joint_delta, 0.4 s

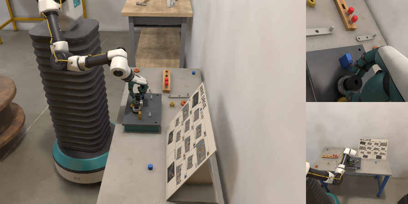R joints 17 31 90 58 -81 -48, 485 -336 909, 1 -1 -100, 65 76 0, 33, tips 15 23 124, 24 71 125, 6 71 125, -9 40 65, -21 39 58. Torso joints 443. Base. Camera 795 -1506 1696, -16 81 -57, 98 19 0

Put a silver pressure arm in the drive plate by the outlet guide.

R505519530518482535501t500500500i501500500m500500500r500500501l500500501
